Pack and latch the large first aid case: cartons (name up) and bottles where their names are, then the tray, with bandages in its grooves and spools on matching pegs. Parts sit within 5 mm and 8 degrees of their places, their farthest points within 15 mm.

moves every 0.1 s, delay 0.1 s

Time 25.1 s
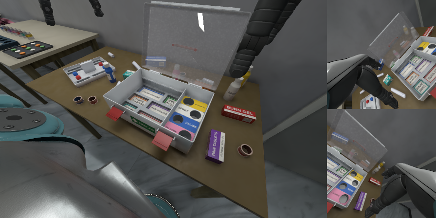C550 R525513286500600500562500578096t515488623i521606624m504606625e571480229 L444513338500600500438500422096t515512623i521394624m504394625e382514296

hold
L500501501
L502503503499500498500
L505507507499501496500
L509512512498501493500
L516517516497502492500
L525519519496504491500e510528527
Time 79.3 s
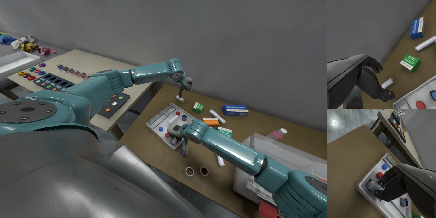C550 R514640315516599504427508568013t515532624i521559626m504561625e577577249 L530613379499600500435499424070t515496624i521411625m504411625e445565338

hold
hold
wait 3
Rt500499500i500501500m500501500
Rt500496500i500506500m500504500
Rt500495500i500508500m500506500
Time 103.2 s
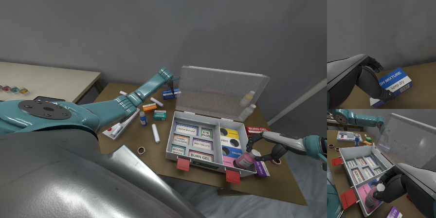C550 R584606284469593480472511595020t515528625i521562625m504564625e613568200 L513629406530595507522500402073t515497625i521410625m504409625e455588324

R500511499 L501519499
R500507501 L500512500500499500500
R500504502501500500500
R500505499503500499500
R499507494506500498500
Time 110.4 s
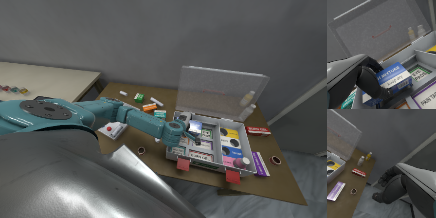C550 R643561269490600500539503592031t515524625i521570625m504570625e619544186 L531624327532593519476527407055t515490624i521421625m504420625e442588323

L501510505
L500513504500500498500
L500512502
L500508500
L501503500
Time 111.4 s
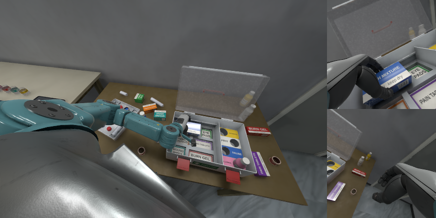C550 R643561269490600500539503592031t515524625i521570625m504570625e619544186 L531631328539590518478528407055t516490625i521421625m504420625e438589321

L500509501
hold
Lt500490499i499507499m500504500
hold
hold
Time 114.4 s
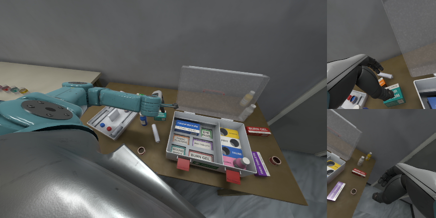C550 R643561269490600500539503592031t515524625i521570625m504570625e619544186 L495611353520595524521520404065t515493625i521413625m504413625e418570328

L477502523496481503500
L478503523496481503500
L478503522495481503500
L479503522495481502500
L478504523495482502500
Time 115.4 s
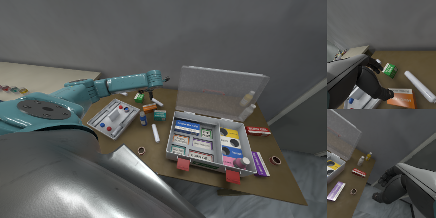C550 R643561269490600500539503592031t515524625i521570625m504570625e619544186 L470616377500599512578508437065t515493625i521413625m504413625e421569330

L476511526495482500500
L476514526495482499500
L476517527496482499500
L479519525496484499500
L484519520497487499500
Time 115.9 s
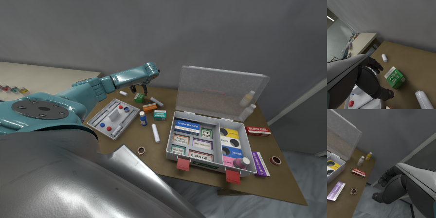C550 R643561269490600500539503592031t515524625i521570625m504570625e619544186 L458623391499600502594502466065t515493625i521413625m504413625e427570332

L490515513499491499500
L495508506500496500500
L498502502
hold
hold
hold
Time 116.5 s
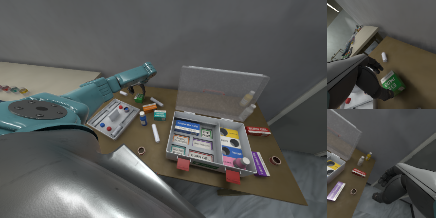C550 R643561269490600500539503592031t515524625i521570625m504570625e619544186 L454629395500600499597500476065t515493625i521413625m504413625e433571333

L500510500t500503500i500497500m500497500
L500519499501500500500
L500522499
L500518499
L500511500
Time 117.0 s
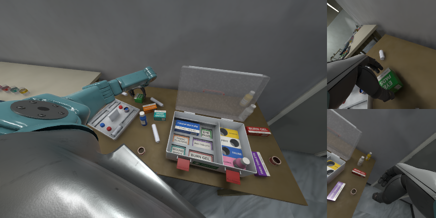C550 R643561269490600500539503592031t515524625i521570625m504570625e619544186 L454636395500600500597500476070t515496625i521411625m504411625e434574332

hold
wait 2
Lt500496500i500505500m500505500
hold
Lt500496500i500505500m500505500
Lt500497500i500505500m500505500
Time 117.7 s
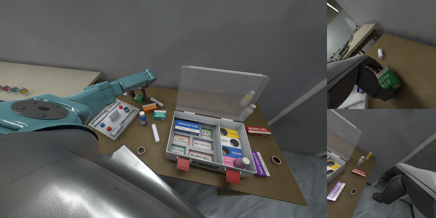C550 R643561269490600500539503592031t515524625i521570625m504570625e619544186 L454638395500600500597500476064t515493625i521414625m504414625e435575332

Lt500496500i500505500m500505500
Li500505500m500505500
Lt500501500i500505500m500505500
Lt500498500i500501500m500501500
Lt500493500i500502500
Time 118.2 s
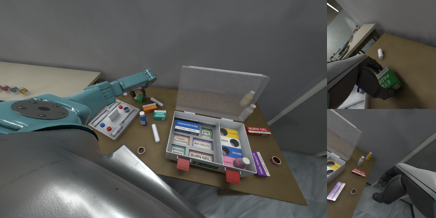C550 R643561269490600500539503592031t515524625i521570625m504570625e619544186 L454638395500600500597500476056t515491625i521420625m504420625e435575332

Lt501488499i500504499m500501499
L500495500i500505499
L500487500t501489499i500508499m500505499
L496479502t500490499m500506499
L491473505e489486505
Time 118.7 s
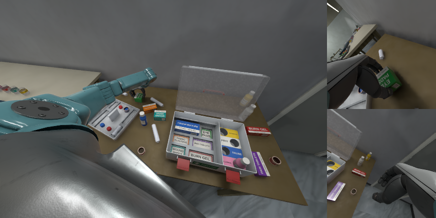C550 R643561269490600500539503592031t515524625i521570625m504570625e619544186 L454636395500600500597500476053t515488624i521421625m504420625e434574332

L483469508e485482505
L475468511
L467471511
L462477508
L460485503
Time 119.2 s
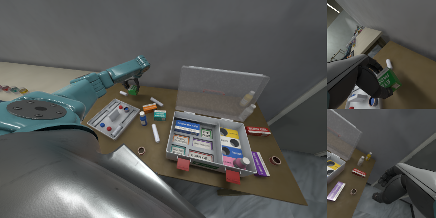C550 R643561269490600500539503592031t515524625i521570625m504570625e619544186 L445621399500600501597500476052t515488624i522422625m504422625e426566334

L460494497
L466501492
L475504491
L486505493
L494503496
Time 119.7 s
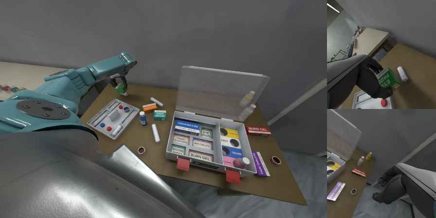C550 R643561269490600500539503592031t515524625i521570625m504570625e619544186 L425617398500600500597500476051t515488624i522422625m504422625e412560329

L499501499
hold
hold
B500499503
B502496511
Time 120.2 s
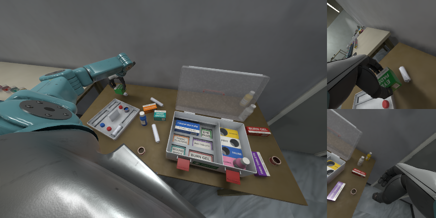C550 R643561269490600500539503592031t515524625i521570625m504570625e619544186 L423617397500600501597500476051t515488624i522422625m504422625e411560328

B505490523
B508485535
B510481545
B512477555
B514474563
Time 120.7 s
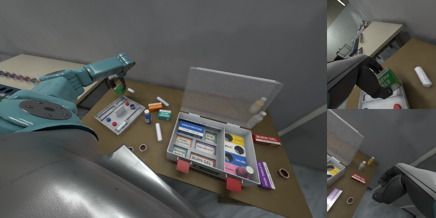C550 R643561269490600500539503592031t515524625i521570625m504570625e617544183 L423618397500600500597500476051t515488624i522422625m504422625e412560330

B516471569
B517470572
B518469574
B518469575
B517470574
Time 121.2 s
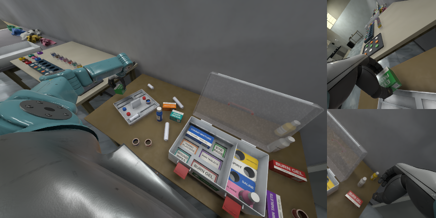C550 R643561269490600500539503592031t515524625i521570625m504570625e616544182 L423618397500600501597500476051t515488624i522422625m504422625e412560331

B516471570
B514473564
B513477556
B511481547
B508485537
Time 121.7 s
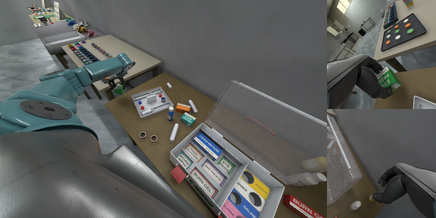C550 R643561269490600500539504592031t515524625i521570625m504570625e617544184 L423617397500600501597500476051t515488624i522422625m504422625e411560330

B505489526
B503494514
hold
hold
hold
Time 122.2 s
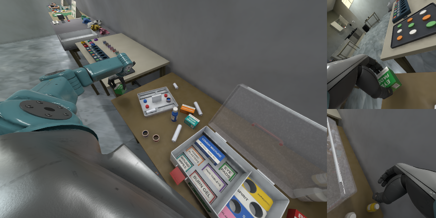C550 R643561269490600500539504592031t515524625i521570625m504570625e619544186 L423618397500600500597500476051t515488624i522422625m504422625e410560328

hold
hold
hold
hold
R502508499500501500500t500495500i500504500m500505500 L506486501500505501500
R505518499500503499500t500494500i500506500m500506500 L514472503501510501500
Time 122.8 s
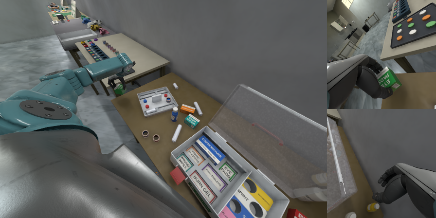C550 R643561269490600500539503592031t515524625i521570625m504570625e619544186 L424617397500600500597500476051t515488624i522422625m504422625e411560328

R512529498500505499500 L525463504502514501500
R519537497500507498500 L535462503502517501500
R527542496500509497500 L541466501501519502500
R532544495500510497500 L543470498501520502500
R534543496499510497500 L542474495502520501500
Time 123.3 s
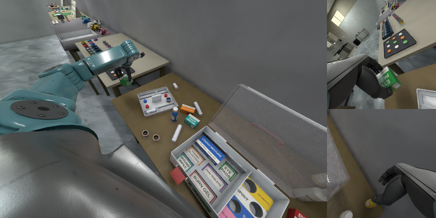C550 R653579268494600501550502587042t515518625i521576625m504576625e618549182 L440599398498600504586504448051t515488624i522422625m504422625e412556330

R535542497499511497500 L542477493502519501500
R534542499499510497500 L541480490502519501500
R530543500499509497500 L541482488502520501500
R522538501500507497500 L539485485503520500500e505498503
R515530502500505498500 L538487484503519500500e505498503
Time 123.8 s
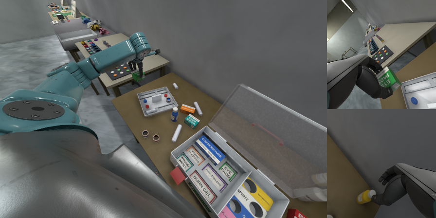C550 R670602266498600500565501576043t515518625i521576625m504576625e617557186 L462587393497600509561509421051t515488624i522422625m504422625e416556333

R508518502500503499500 L537489482502519500500
R503508502 L537490481502520500500
L536492479502520500500
R500500500 L534493478502520500500
L534495476502520499500
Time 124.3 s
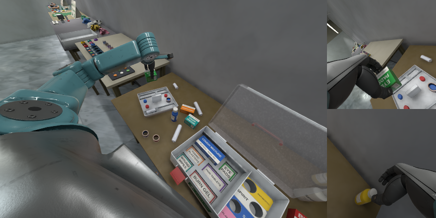C550 R673608267499600500567500574043t515518625i521576625m504576625e616560190 L480582384501599514533513406051t515488624i522422625m504422625e420557334

L534496475502519499500
L532498474502519499500
L532499474502520499500e505502502
L531501473502520498500e505503501
L531501471502520498500e507504501
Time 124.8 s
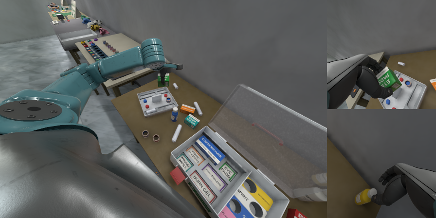C550 R673608267499600500567500574043t515518625i521576625m504576625e616560190 L500580370508598517494517402051t515488624i522422625m504422625e423559335

L531502470502520498500e509506501
L531503469502519498500e510507501
L530505468501519498500e511508501
L530506467501520498500e511509500
L530507465502520498500t501490499i499506499m501503500e513510500
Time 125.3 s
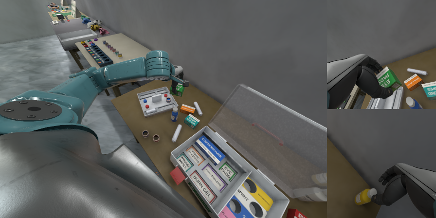C550 R673608267500600500567500574043t515518625i521576625m504576625e616560190 L515582355516597516464521409051t515488624i522422625m504422625e428562336

L531508464502520498500e514511499
L531511462501520498500e517513499
L531512460501519497500e519514498
L532514458501518497500
L532515457500517498500
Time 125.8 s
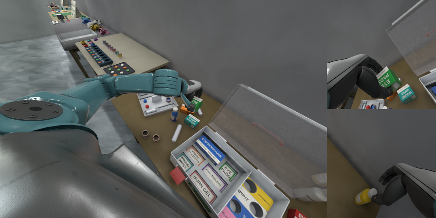C550 R673608267499600500567500574043t515518625i521576625m504576625e616560190 L533587332526596511432526431051t515488624i521422625m505422625e437568336

L531517456500512499500
L531518456
L530520455500502499500e544523484
L529521455e543521480
L528522456e540521476
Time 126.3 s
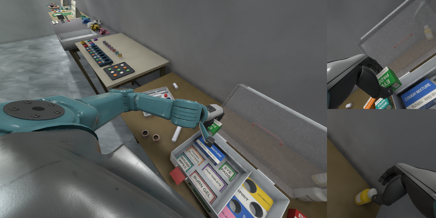C550 R673608267499600500567500574043t515518625i521576625m504576625e616560190 L550597309529595508423528442051t515487624i521422625m505422625e456580330

L527524456e538520472
L526527457e534518471
L525528458e530517470
L523530460e525516469
L520531464e519514470
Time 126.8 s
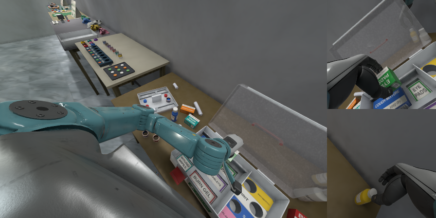C550 R673608267499600500567500574043t515518625i521576625m504576625e616560190 L563610288529596508423528442051t515487624i521422625m505422625e475590315

L515532473e511511476
L510529482e505508483
L505519490e502505491
L501508496
L500502499
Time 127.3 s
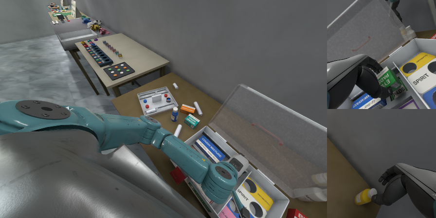C550 R673608267499600500567500574043t515518625i521576625m504576625e616560190 L570625275529595508423528442051t515487624i521422625m505422625e481596304

hold
hold
R500507499500500499500 L501506500503500498500
R500515498 L502513499505500496500
R499518498 L502515499504500497500
R500515499 L501513499
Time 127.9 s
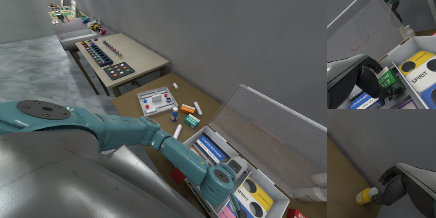C550 R673610267500600500567500574043t515518625i521576625m504576625e616561189 L570627275531595510424531443051t515487624i521422625m505422625e481597303

R500514500 L500508501
R500512500 L499504501501500501500
R500507500 L500502499505500504500
L502503496508500506500
L502503495506500505500
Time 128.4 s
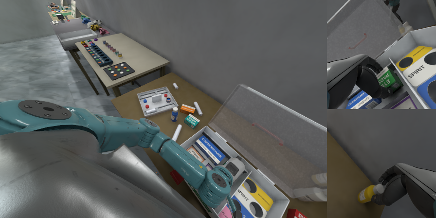C550 R673618267500600500567500574043t515518625i521576625m504576625e615564190 L570632275530594515424533445051t515487624i521422625m505422625e481598301

L500502497503500502500
L499505500t499490499m500504499
L501509500
L502507500e501499501
Re501496499
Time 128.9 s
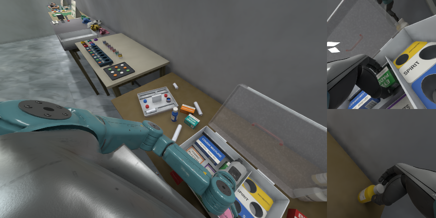C550 R673618267500600500567500574043t515518625i521576625m504576625e615564190 L571634274526594521422534446050t515487624i521422625m504422625e483598299

L500500500
hold
Rt500505500i500498500m500497500 Lt500493500i500505500m500503500
Rt500508500i500495500m500495500 Lt500498500i500502500m500501500
Rm500495500 Lt500501500i500499500m500499500
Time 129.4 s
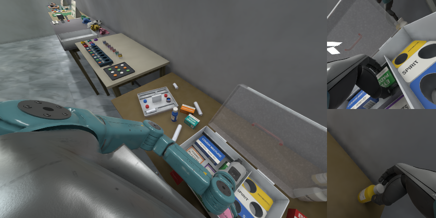C550 R673618267500600500567500574041t515519625i521575625m504575625e615563190 L571635274526594521423534446050t515487624i521422625m504422625e484597299

Rt500506500i500496500m500495500 Lt500501500i500499500m500499500
Rt500505500i500496500m500495500 Lt500502500i500498500m500498500
Rt500505500i500496500m500495500 Lt500502500i500498500m500498500
Rt500505500i500496500m500495500 Lt500504500i500495500m500495500
Rt500500499i500496500m500497500 Lt500502500
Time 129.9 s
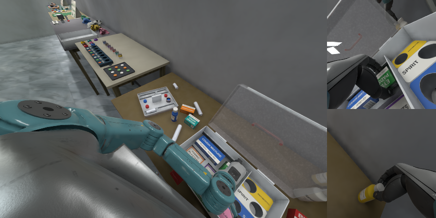C550 R673618267500600500567500574024t515529625i521568625m504567625e615563190 L571635274526594521422533446056t515490624i521419625m504419625e484597299

Rt500500499i500495500m500500499
Rt501506498i500499499m501498499
Rt501512498i500498499
Rm500497499
R500499500t500509498i500496499 L499498500
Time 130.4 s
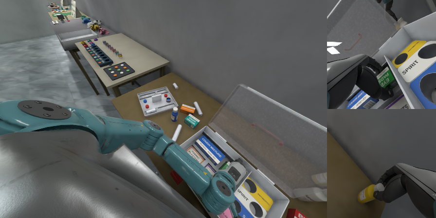C550 R673618267500600500567500574021t515530624i521566625m504566625e615563190 L571635274526594521422533446062t515492624i521415625m504415625e484597299

R499491499t500507498m500496499 L498491499
R498482497 L495482498
R493475490 L490478504
R486472482 L485478512
R480471475t501509498i500495499m500495499 L479477523500499500500e485493524
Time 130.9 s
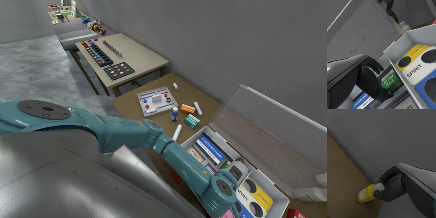C550 R672611265501600500567499574021t515530624i521566625m504566626e616560186 L569629274526594521422534447062t515492624i521415625m504415625e483597301

R478472473t501511497i500494498m500495498 L475475532499498501500e480491529
R482477478 L473476538498495502500e478490528
R488484486i499494499 L474478541498491503500e480490524
R495491493 L476480544497489504500e481490521
Rt500511497 L476481545496488504500e481489519
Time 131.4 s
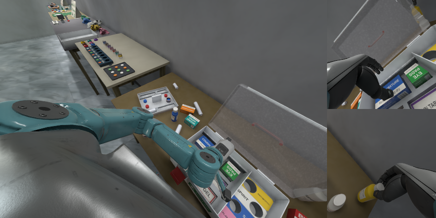C550 R663599254501600500567499574020t516531624i521566625m504565625e615552170 L556616291523595520426531440062t515492624i521415625m504415625e473592315

L477483547496487504500e481488518
L478485548496487504500e481488517
L479487548496487504500e481488516
L479489549495486504500e482488515
L480491551495486504500e482488513
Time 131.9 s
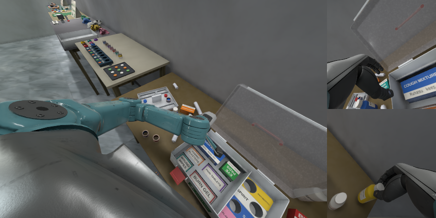C550 R662598253500600500567500574020t515531624i521566625m504565625e615552169 L544608316512598516440520423062t515492624i521415625m504415625e462586324

L481493551495486503500e482488512
L482496552495486503500e483488510
L482499552495487502500e485488509
L483501553495487502500
L484505553495488502500
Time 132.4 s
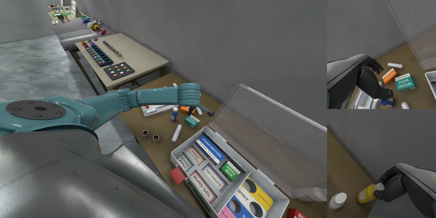C550 R662598253500600500567500574020t515531624i521566625m504565625e615552169 L533605343503600508460509409062t515492624i521415625m504415625e453580330

L486510552496489501500
L487515551496490501500
L490522547497493500500
L492528541499496500500
L495531528
